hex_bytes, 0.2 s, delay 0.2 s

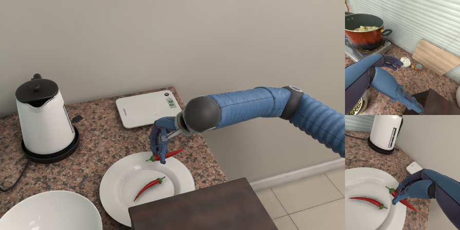R -15 732 681, -17 98 -10, -51 0 86, 15, tips 15 25 144, 23 55 142, 6 55 142, -11 52 137. L 92 527 64, -61 66 43, 30 -30 90, 116, tips 15 27 139, 23 -111 142, 6 -111 142, -11 -111 137. Camera 817, 2 65 76, 100 -3 0

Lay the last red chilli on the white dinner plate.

91583F8E182381976AFEE80080080080080080080080080080080080080A7EF8068028017FE000800800800800800800800800800800800800
